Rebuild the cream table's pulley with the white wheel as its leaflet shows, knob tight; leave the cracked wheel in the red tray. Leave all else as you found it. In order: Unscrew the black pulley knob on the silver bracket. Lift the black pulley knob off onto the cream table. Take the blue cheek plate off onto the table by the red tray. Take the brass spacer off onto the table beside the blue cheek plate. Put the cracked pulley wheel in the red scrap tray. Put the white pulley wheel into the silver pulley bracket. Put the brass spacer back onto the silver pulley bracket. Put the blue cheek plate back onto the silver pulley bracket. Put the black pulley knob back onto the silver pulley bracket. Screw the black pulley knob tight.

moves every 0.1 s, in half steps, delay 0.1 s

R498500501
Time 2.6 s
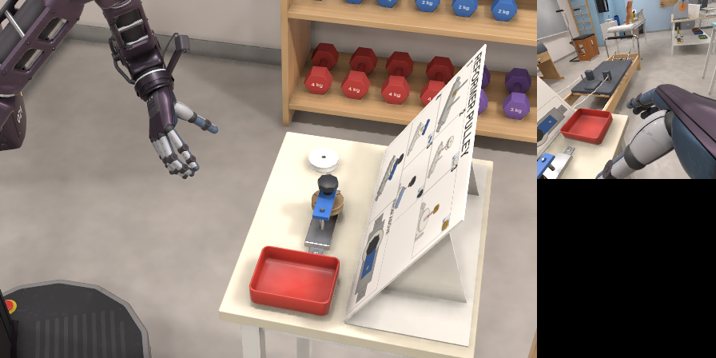C543 R477724508572566479472500404081t513490603i518589604m503590605r489590602l476588586e442641509

B504502495
B513506483
R502500504 B527512467
B539517453
B549521441
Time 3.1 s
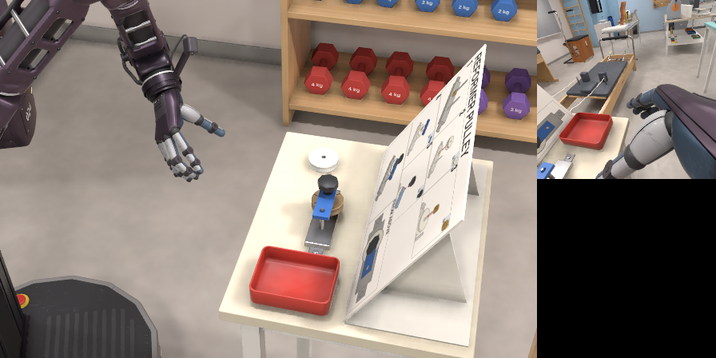C543 R481724505571565474466500406081t513490603i518589604m503590605r489590602l476588586e446641509

B555523434
B557523431
B554522435
B549520441
B540517452
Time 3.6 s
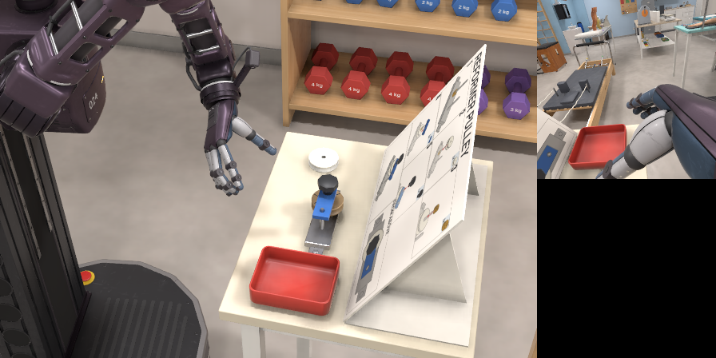C543 R499724494563566458445500417081t513490603i518589604m503590605r489590602l476588586e464641506

B528512466
B513506483
hold
hold
hold
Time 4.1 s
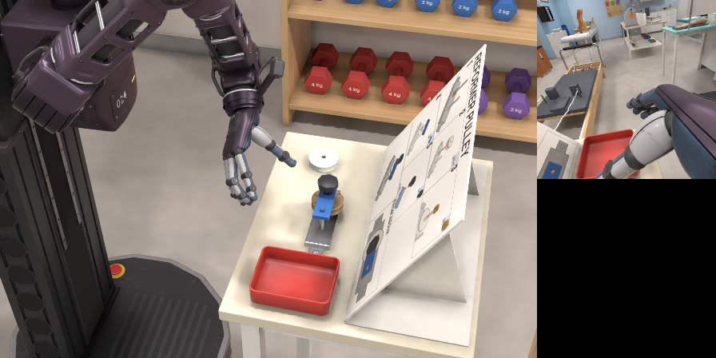C543 R504724489559566453438500422081t513490603i518589604m503590605r489590602l476588586e472641503

hold
hold
hold
hold
hold
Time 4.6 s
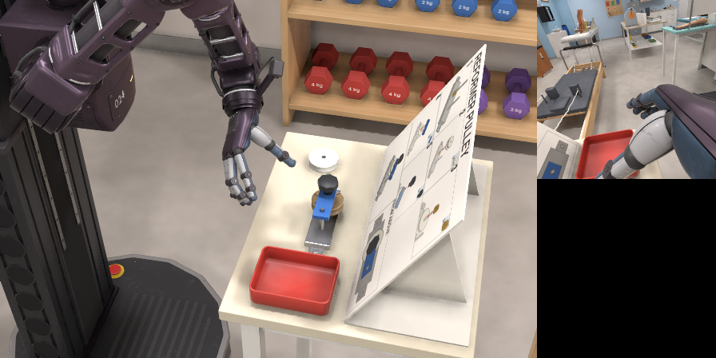C543 R504724489559566453438500422081t513490603i518589604m503590605r489590602l476588586e472641503

Rr500497501
Ri501500500m501500500r500480500l501490505
Ri502500500r501451484l504464503
Rm502500500r502450462l506447484
Rr502470459l504459461
Rr501492474l502483463
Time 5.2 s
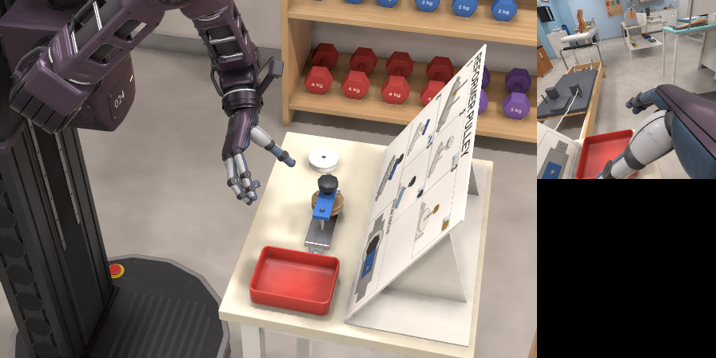C543 R504724489559566453438500422081t513490603i520589604m505590605r491536576l481539580e473641503

Rl500499481
Rl500502495
Rr500500498l500501498
R501504506503500501500r500501496
R501512517509498505500
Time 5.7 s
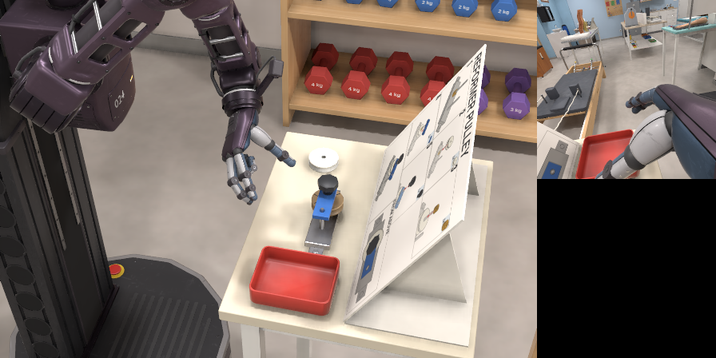C543 R504724489559566453438500422081t513489603i520589604m505590605r491533558l482533551e473641503

R500522530518494507500r500500498e508510479
R499532544526492510500e511516469
R498538560534490514500e514522461
R498540577544488516500e516528452
R498534590553486516500e516534441
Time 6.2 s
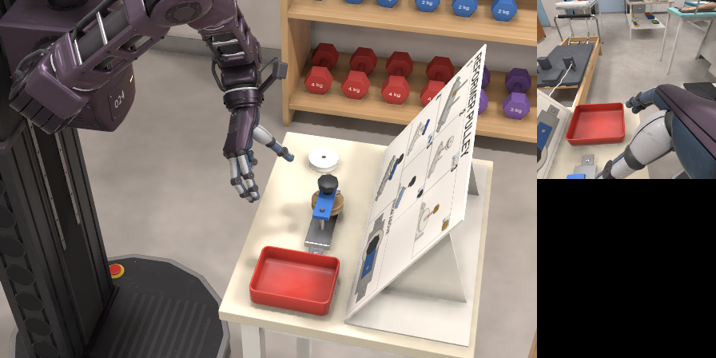C543 R504732500555579472442512419081t513489603i520589604m506590605r491534556l482533550e475644498

R496526602562484517500e514542433
R496514611569484518500e513550425
R493496614580490518500e507560414
R478478605591504524500e494568396
R466458589602522530500
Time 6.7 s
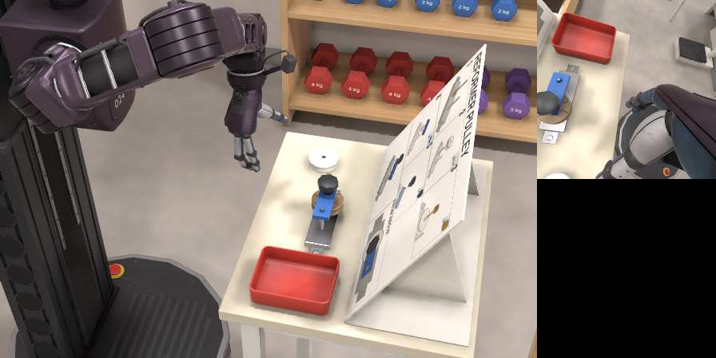C543 R502736529542586528445548432081t513489603i520589604m506590605r491534556l482533550e478655481

R467432569608536534500
R480406550609542531500
R500380526608548527500
R517364495607554526500
R526368465607564530500e397578407
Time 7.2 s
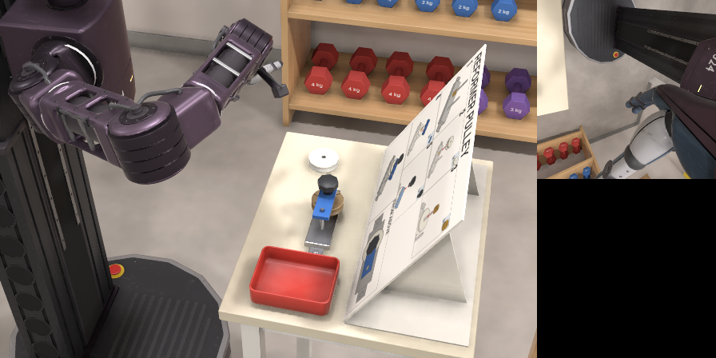C543 R498713543544544578420559512081t513489603i520589604m506590605r491534556l482533550e468674453

R531392450603578547500e396572425
R539418450600586579500e414562448
R548442455600582609500e441552469
R559466450600576625500
R561494439597570628500
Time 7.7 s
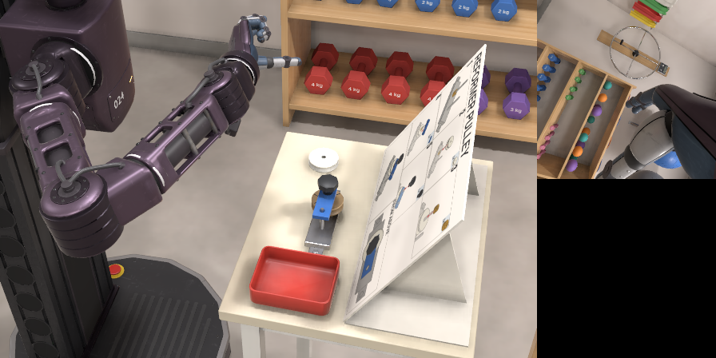C543 R509689531578524557451467581081t513489603i520589604m506590605r491534556l482533550e446690437

R554520429592568626500
R542546425585564620500
R528566425581562616500
R512578432571560604500
R497584438564556597500
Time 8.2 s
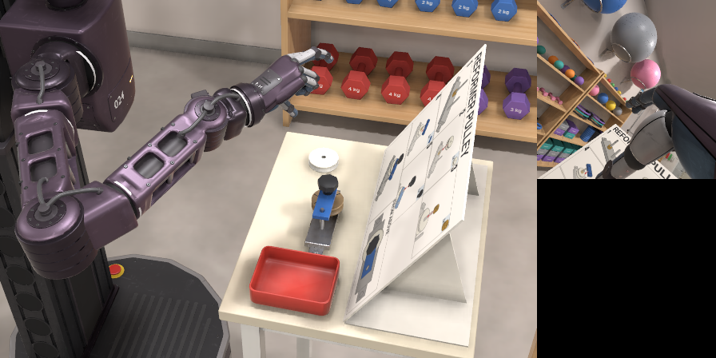C543 R520700512559564550558424528081t513489603i520589604m506590605r491534556l482533550e438696434

R484584448553552588500
R475578458541546576500e474512496
R470568467532542564500
R469556474525534552500
R472544481518526542500
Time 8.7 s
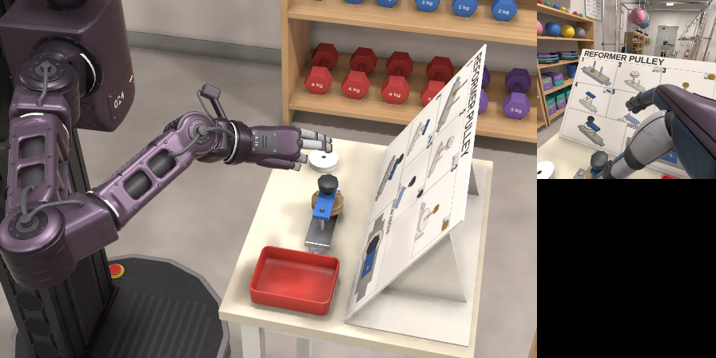C543 R514719500534573559594479472081t513489603i520589604m506590605r491534556l482533550e431699432

R477532488514518531500
R487518495506512519500
hold
R499500503
hold
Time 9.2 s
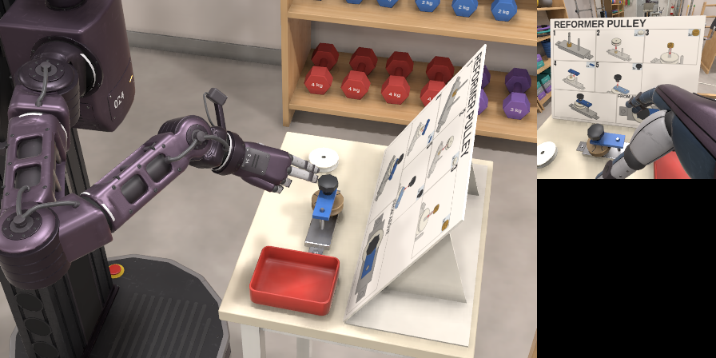C543 R510725498527574561592500460081t513489603i520589604m506590605r491534556l482533550e429699432

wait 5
R503500507494512507500t500510501i500487501m500489500
R507502512489524516500t500512501i500485501m500488500
R513504516486530519500t500514501i500488500m500488500
R517506519486530519500t500512500m500488500
R521508524486530519500t500505500i500495500m500495500
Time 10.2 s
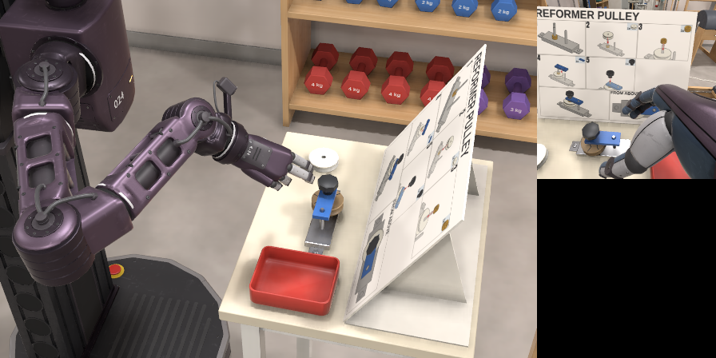C543 R511726499528580553586505448062t513501605i520575605m506578605r491534556l482533550e438699434

R525510528486528519500t500505500i500495500m500495500e592436541
R531512530485528520500t500509499i500495500m500496499r500500499l501500499e584368553
R532512528484530518500t500502500i500498500m500497500r500500499l501500500e579358571
R533514527484532518500t500510499i500494500m500494499l500500499e575386583
R533518527485532520500t500497500i500501500m500500501r500500501l500500501e573414593
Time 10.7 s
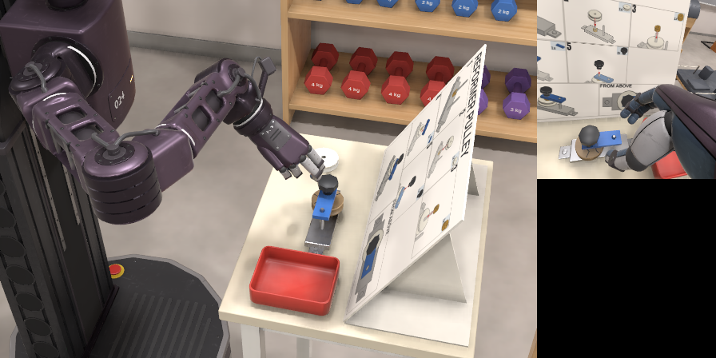C543 R518729505525590536568510428043t513513604i520568605m506568605r491534555l482533550e461680446

R533520527485530520500i500502500m500502500e567436595
R532524528485530520500e562454597
R526530526485530520500m500501500e557470595
R523532523484530518500r500500499e549480594
R516532517484530518500e542486591
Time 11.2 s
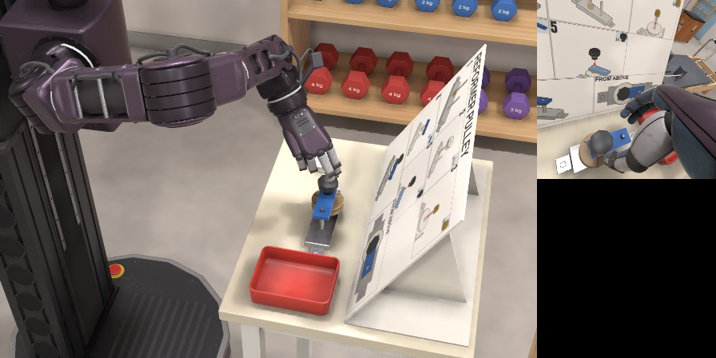C543 R526736510516597518544509411046t513510604i520569605m506569605r492534556l482533551e478664470

R510532513485530520500e535492587
R506528508486530519500e528494584
R503522507486528517500e522496580
R502522506490518511500e515500559
R500522504e510504533
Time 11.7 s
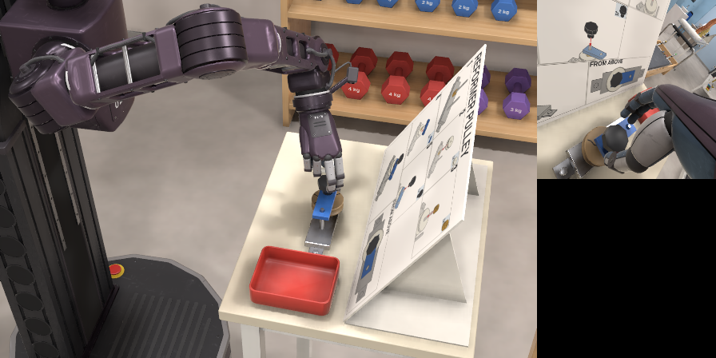C543 R529744512502600502518502402046t513510604i520569605m506569605r492534555l482533551e486662492

R498518501e505504511
Re502500504
hold
hold
hold
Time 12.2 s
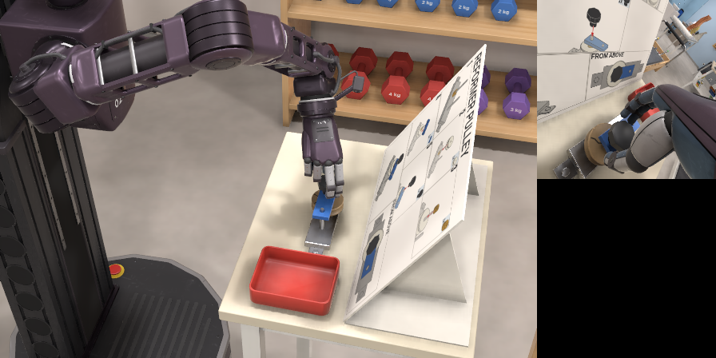C543 R529747513500600500515500401046t513510604i520569605m506569605r492534555l482533551e488663497

R498498501t500505500i500495500m500495500
R496498500
Rt500505500i500495500m500495500
R498498501t500504500i500495500m500495500
Rt500504500i500495500m500495500
Rt500504500i500495500m500495500
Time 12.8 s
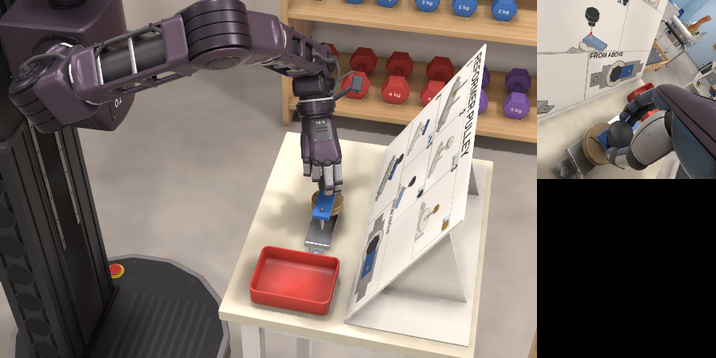C543 R528747512500600500515500401033t513516604i520562605m505562605r492534555l482533551e488662497

Rt500501500i500499500m500499500
Rt501513497i499494498m500493497r500500499l500500498
Rt502527492i499488497m499487495r500500497
Rt504534487i498483495m499483493l501500498
Rr500500498l501500498
R499498503500498500500t504534487i498482495m500482493r500500498
R499498503500486500500r500500498l500500498
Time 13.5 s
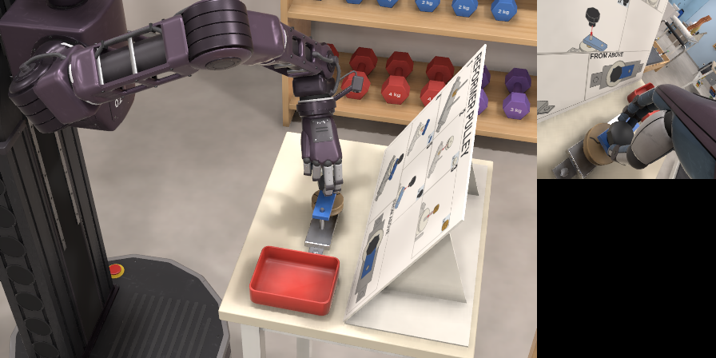C543 R528747512500600500515500401028t512519604i520559605m505560605r492534553l482533548e488663497

R499498503500470500500r500500498l500500498
R499498503500460500500
R499498503500458500500t501534486i498482494r500500498l500501498
R502498504500458500500
R502500506500454500500e488496468
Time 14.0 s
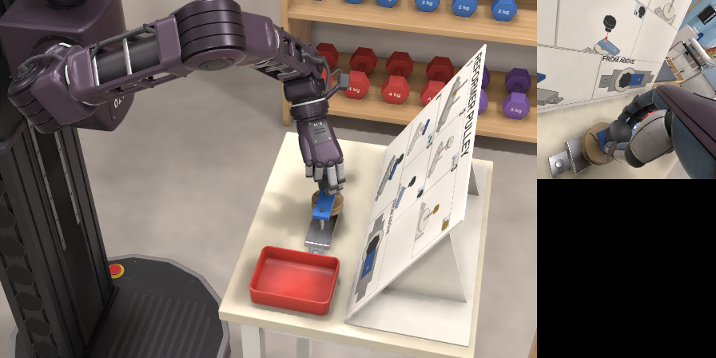C543 R528747512500600500538500407028t518519605i520559605m505558605r492533550l482533545e486660493

R502500506500428500500t495534486r500501499l500501498e483510431
R502500506500398500500e472522399
R502500506502382499500e460544371
R500500504502378499500e449566363
R498500501501382497500i498483495r500501499e445572378
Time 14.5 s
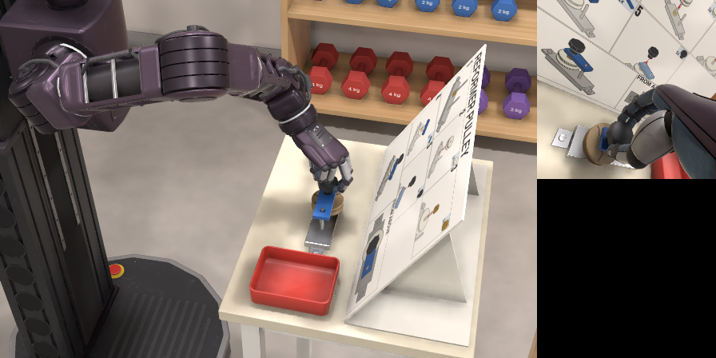C543 R528747512499600500589501454028t512518604i520559605m506560605r492534548l482535543e480664474

R500500500499386498500
R500500500499404498500
R500500500500422500500
R500500500501434502500
R500500500500438500500e493502494
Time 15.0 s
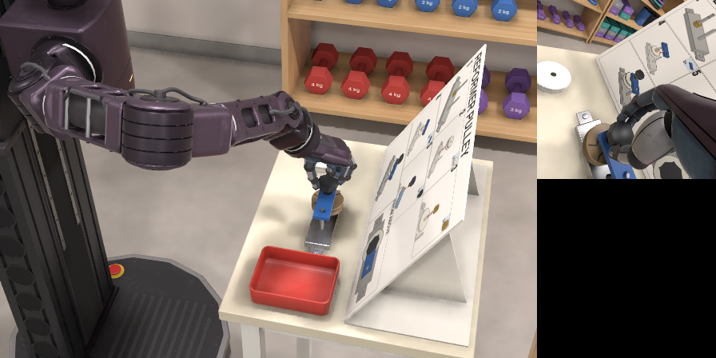C543 R528747512500600499589500546028t511519604i521558605m506560605r492535547l482535543e470671456

R503500501500440500500t505534486r499501499e494542476
R503500501502440499500e496580467
R503500501503438501500
R500502500501428502500
R501502502499410503500
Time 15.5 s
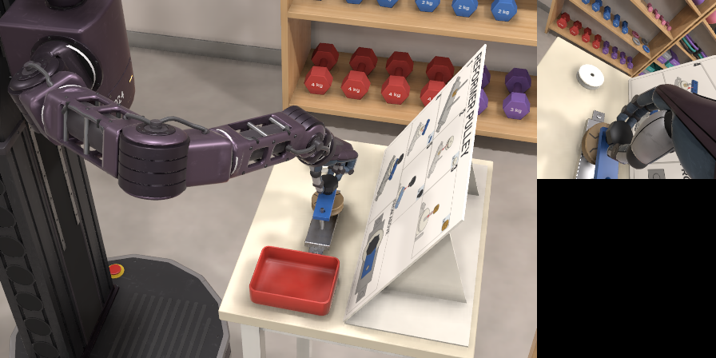C543 R528747512501600500557500582028t514518604i521559605m506560605r491536547l482535543e469682451

R501500502501394502500
R501500502501384502500e557540556
R499502503501390502500e563512571
R500502504501414502500e550488565
R499500503501442502500e536476552
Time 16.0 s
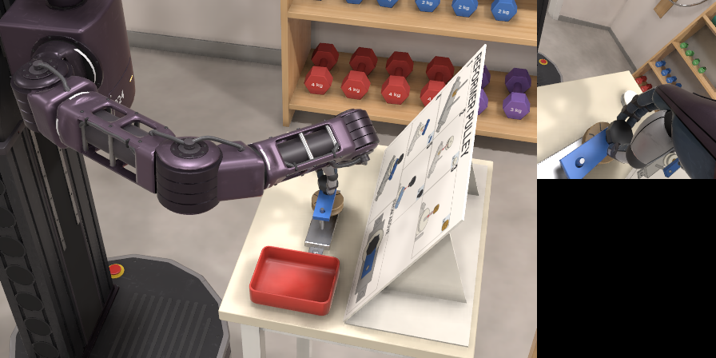C543 R528747512501600500472500596028t514519604i521559605m506560605r491536547l482535543e480694460

hold
R499500503499490503500
hold
R499500503498500501500
hold
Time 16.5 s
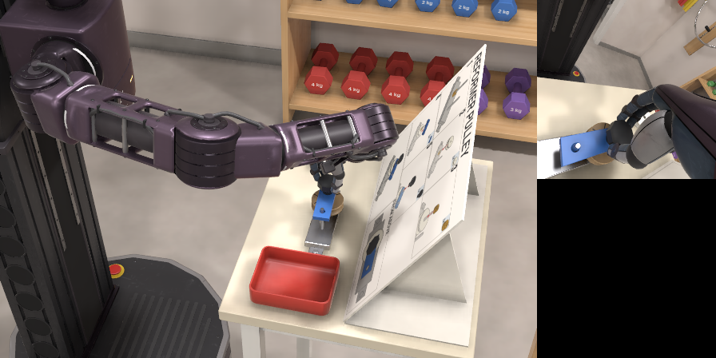C543 R528747512500600501448499585028t514519604i521559605m506560605r491536547l482535543e484691467

Ri496482494
Rt501529489i497484495m499485494
Rt500513497i499493498m499493498
Rt500499500i501501500m500501500
Rt500497500i501503500m500503500
Rt500496500i500504500m501504500
R499500503500512500500t500492500i500508500m500508500r500499503l500499503
